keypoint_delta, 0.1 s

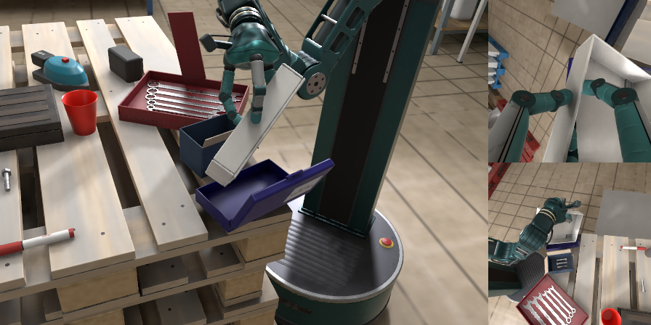R 48 408 678, 13 79 -60, -15 62 77, 15, tips 0 -4 147, 19 11 153, -18 10 153. Camera 643, 4 59 80, 100 -7 0

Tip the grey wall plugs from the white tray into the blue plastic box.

R493511528524484493531483483t500522482i493496497m504498498
